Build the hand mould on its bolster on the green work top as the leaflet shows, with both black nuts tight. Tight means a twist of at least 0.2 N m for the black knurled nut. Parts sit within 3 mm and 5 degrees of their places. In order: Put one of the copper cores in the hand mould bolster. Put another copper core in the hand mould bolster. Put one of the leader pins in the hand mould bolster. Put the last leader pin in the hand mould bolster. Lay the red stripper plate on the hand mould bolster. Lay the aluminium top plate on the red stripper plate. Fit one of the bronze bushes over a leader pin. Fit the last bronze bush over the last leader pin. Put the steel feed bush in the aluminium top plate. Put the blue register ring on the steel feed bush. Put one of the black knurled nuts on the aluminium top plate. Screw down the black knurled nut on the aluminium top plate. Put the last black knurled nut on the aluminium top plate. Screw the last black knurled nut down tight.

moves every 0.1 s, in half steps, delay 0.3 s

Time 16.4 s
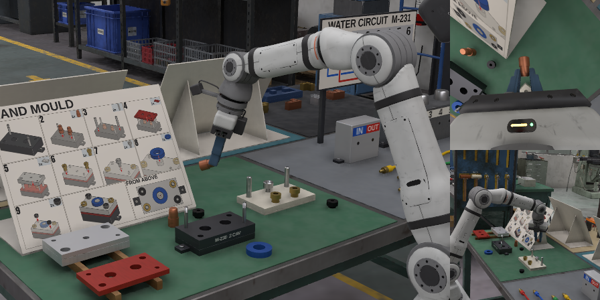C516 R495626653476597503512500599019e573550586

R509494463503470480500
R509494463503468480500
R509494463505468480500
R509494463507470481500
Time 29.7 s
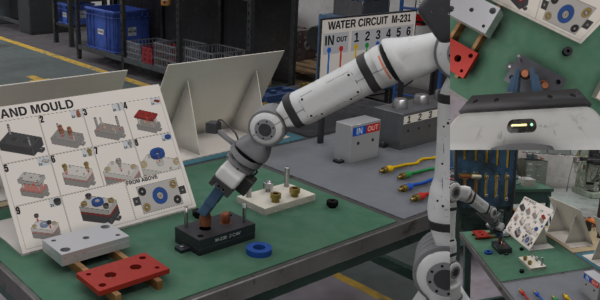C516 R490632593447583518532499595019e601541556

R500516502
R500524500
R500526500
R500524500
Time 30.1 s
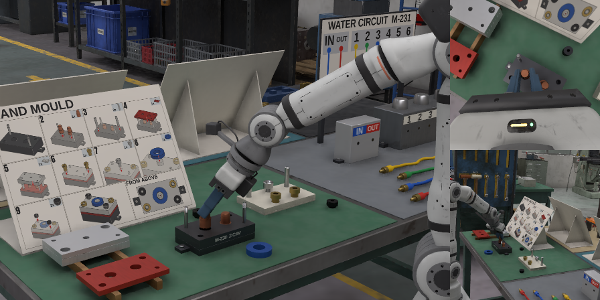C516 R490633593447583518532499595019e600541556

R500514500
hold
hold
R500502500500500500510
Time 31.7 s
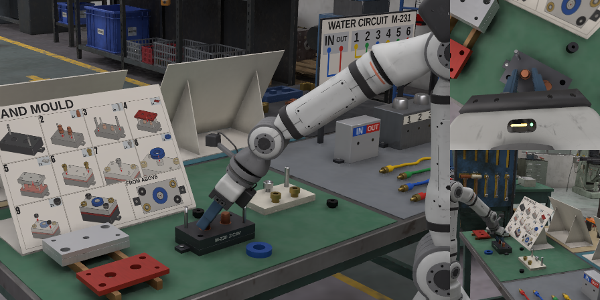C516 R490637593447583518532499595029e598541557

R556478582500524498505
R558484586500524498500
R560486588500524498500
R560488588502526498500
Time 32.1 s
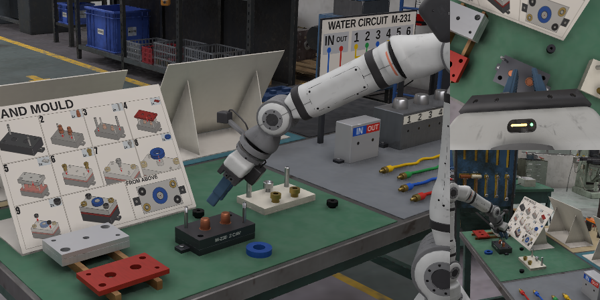C516 R497628603449583523541501591029e605541555

R560490588502526498500
R560490588500524500500
R560490588500524500500
R560492588500526498500
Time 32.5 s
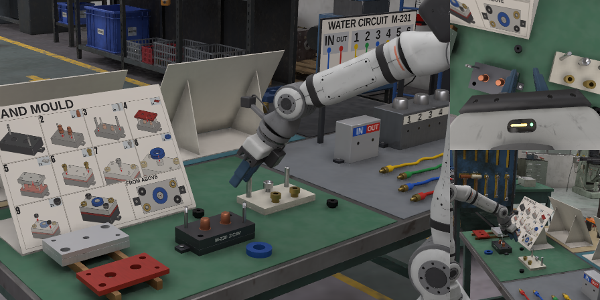C516 R511624624456584532559500581034e607541553

R560492588500526498500
R560494588502524498500
R560500588502524498500
R558512582500524498500
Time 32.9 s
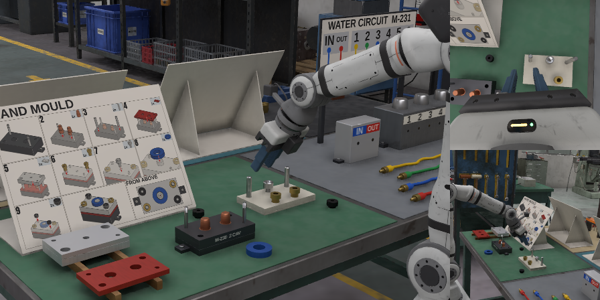C516 R524622643462584539573501569034e604541554

R551524572500522500500
R534530548502516500500
R516528523502510498500
R504518506500506498500
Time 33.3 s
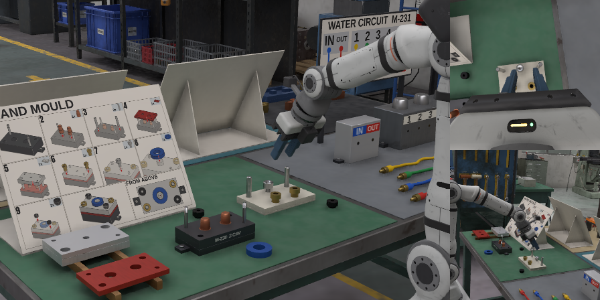C516 R537623661470584545583500555034e600541561

R500506502500502500500
hold
hold
R498510504
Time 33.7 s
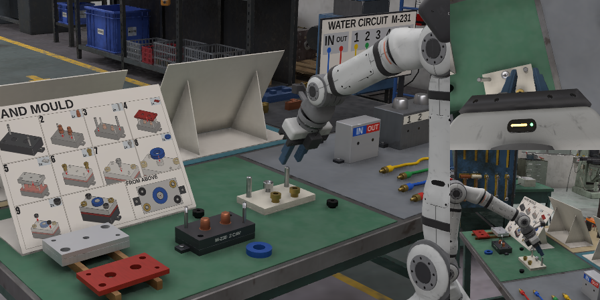C516 R540628666473584547587500550034e598541564

R497522510
R495530512
R495532510
R496528506
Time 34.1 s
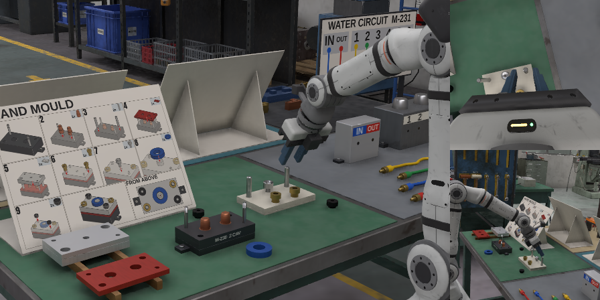C516 R539630667473584547587500550034e597542566

R500522504
R500510502
hold
hold
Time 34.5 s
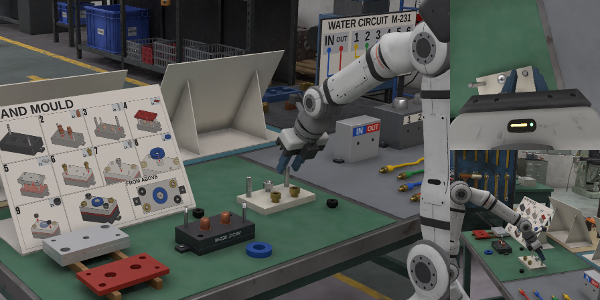C516 R539636668473584547587500550034e595542569

R500500498500500500466
hold
hold
hold
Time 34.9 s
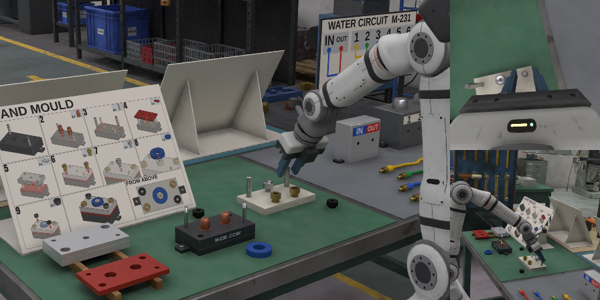C516 R539637669473584547587500550034e595542570

hold
hold
hold
hold
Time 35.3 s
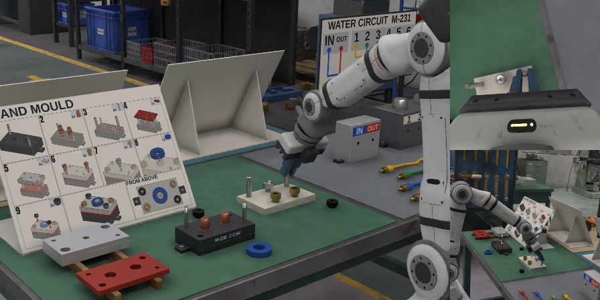C516 R539637669473584547587500550011e595542570

R500484500
R498464496
R486444479500492500500
R473438456500482500500
R457448431500478500500
R446464416500476500500
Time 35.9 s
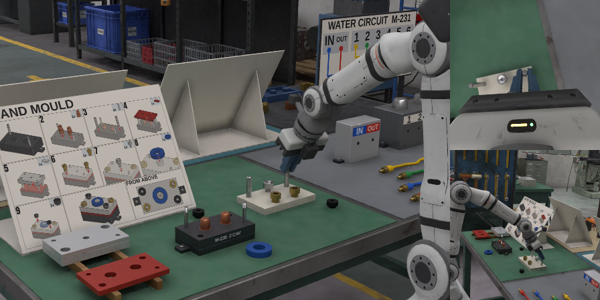C516 R538633668473584547587500550011e596542568

R441480408500476500500
R439488404498476500500
R439492402498476500500
R439494402498476502500
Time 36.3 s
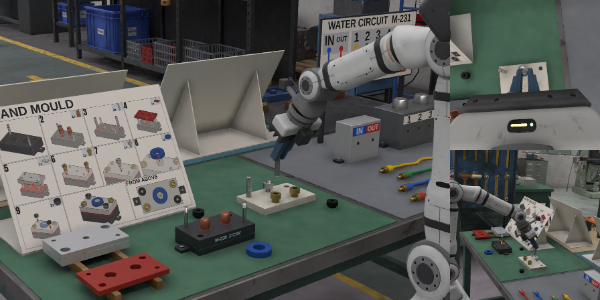C516 R530622655467584543578499562011e601541558

R441498404498476502500
R439502404500476500500
R441516408500476500500
R448526418498478500500
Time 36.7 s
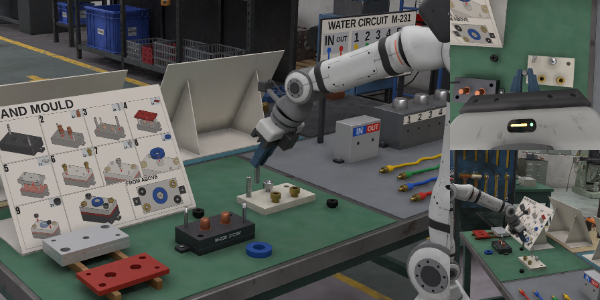C516 R515620631459584535565500576011e607541552

R466532444498482500500
R482532473498488502500
R493522492
hold
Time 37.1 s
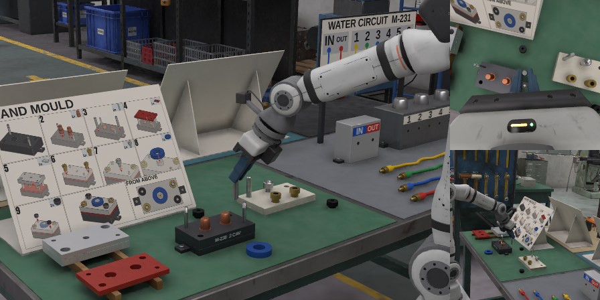C516 R505623614454584529553499585011e607541553

hold
hold
R502506500
R502510500
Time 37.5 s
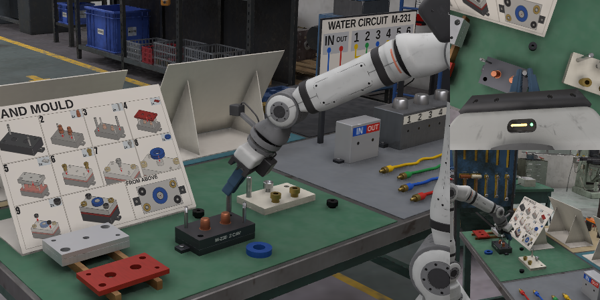C516 R502627611452584526548500588011e606541554

R500518500
R500524500
R500528500
R500524500
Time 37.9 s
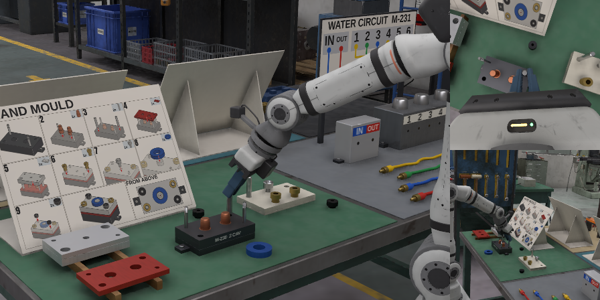C516 R503630611452584526548500588011e605541554

R500514500
R500504500
hold
hold
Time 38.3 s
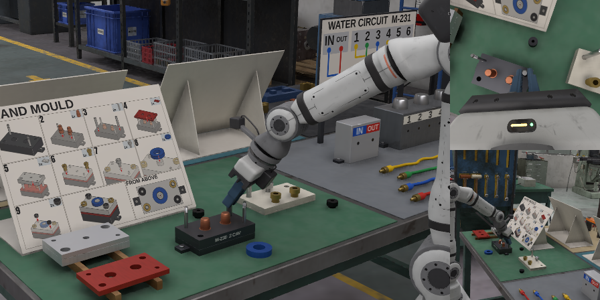C516 R503634611452584526548500588011e603541555

R500502500500500498510
hold
hold
hold
hold
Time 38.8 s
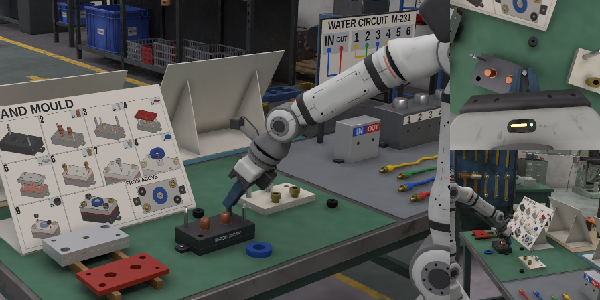C516 R503635611453584526548500588021e603541555

hold
R500482500
R502464504
R510448521500506500500
R517442545500514500500
R525456570500518500500
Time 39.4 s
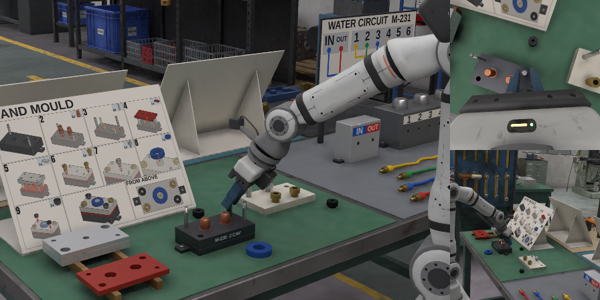C516 R503633611453584526548500588021e603541555

R532474588500520500513
R535490598500522500500
R537500598502522500500
R535514592502520500500
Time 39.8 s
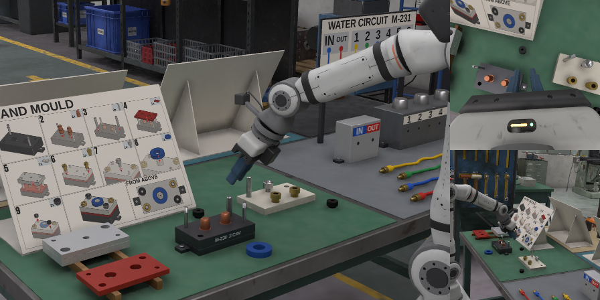C516 R507622622456584530557500582021e605541554

R532524582502518500500
R520530553500514500500
R508530524500510500500
R502520506
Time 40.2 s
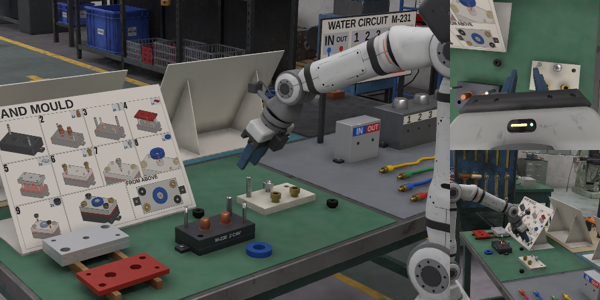C516 R514623643461584537569500573034e599541560

hold
hold
hold
R496510504
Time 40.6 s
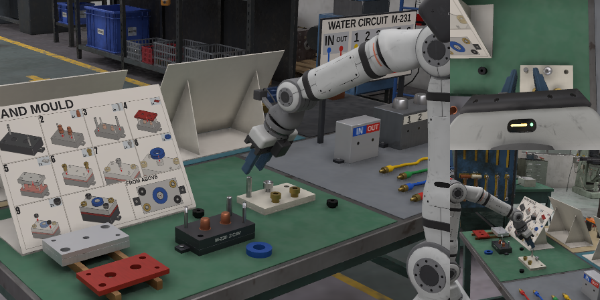C516 R516628648463584539573501568034e597541562

R495522508
R493530513
R493534511
R494530506
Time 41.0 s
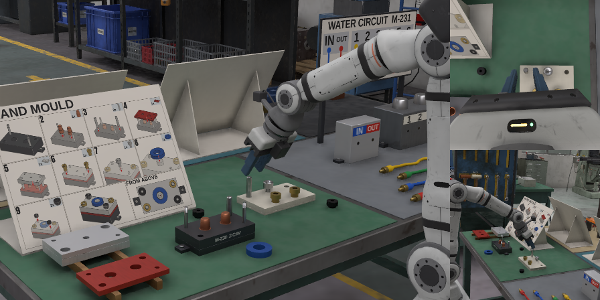C516 R516630649463584539573500568034e596541563

R498522502
R500510500502500500500
hold
hold
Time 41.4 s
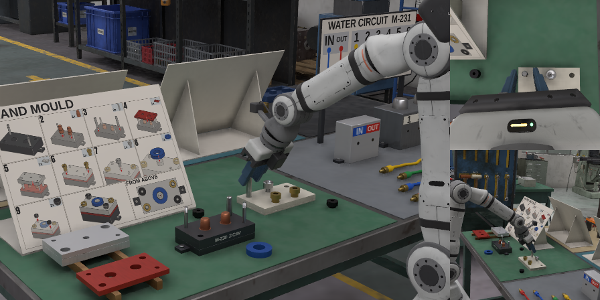C516 R515636650463584539573500568034e593542567

R502498500500500500466
hold
R500500500
hold
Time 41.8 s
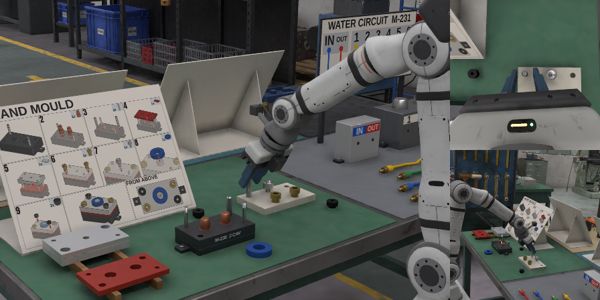C516 R515637650463584540573500568034e592542567

hold
hold
hold
hold
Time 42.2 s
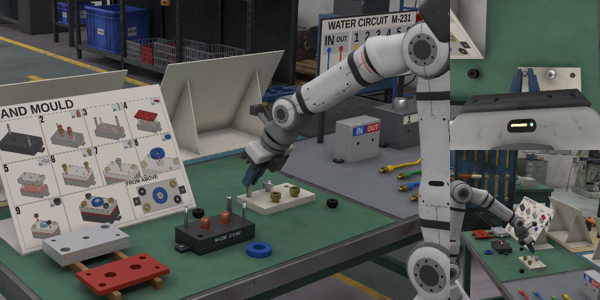C516 R515637650463584540573500568011e592542567

R500484500
R500464496
R495442482500492500500
R485428463500484500500
R473434438500480500500
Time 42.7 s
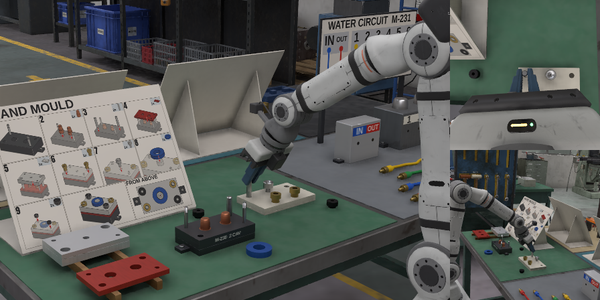C516 R515633650463584540573500568010e594542565

R464448416500480500500
R461466405500478500500
R461476401498478500500
R459482399498478500500
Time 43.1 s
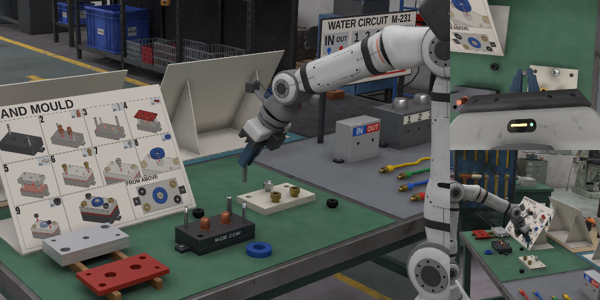C516 R510621640459584536565499576010e599541560

R457486399498478500500
R458488397498478500500
R458492397498478500500
R458500397500478500500
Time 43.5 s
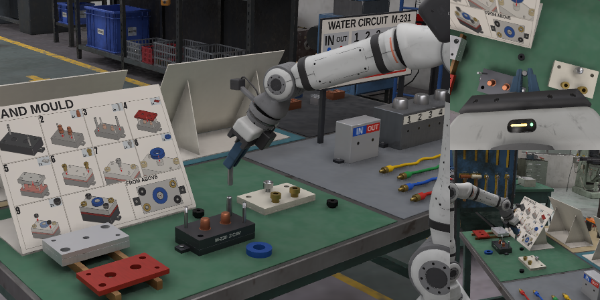C516 R501615615454584527550499587010e606541554

R459514401500478500500
R464540414498478500500
R471560432498480500500
R483558461498484502500
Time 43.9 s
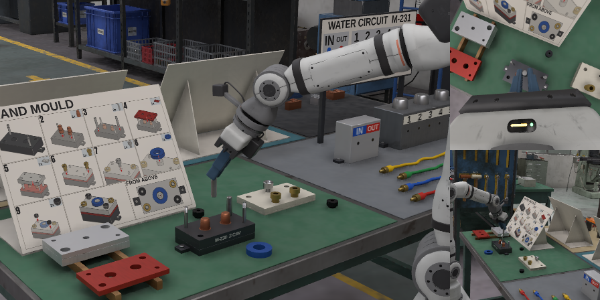C516 R492615593450584520535499593010e607541554

R495542484500490502500
R500522496500496500500
R500508498
hold
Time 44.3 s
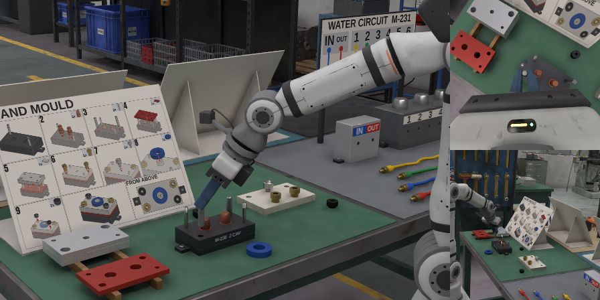C516 R488626584447584514524500597010e603541555

hold
R500504500
R498510500
R498518500
R500524500
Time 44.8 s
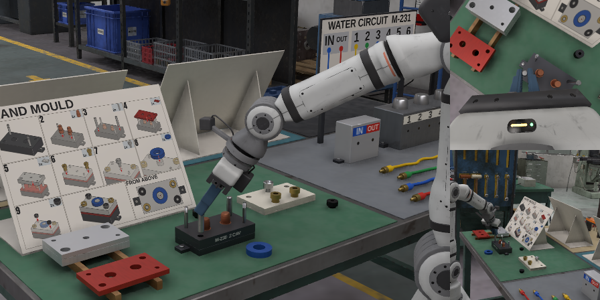C516 R488628583448584513524500597010e602541555

R502528500
R500526500
R500514500
R500504500
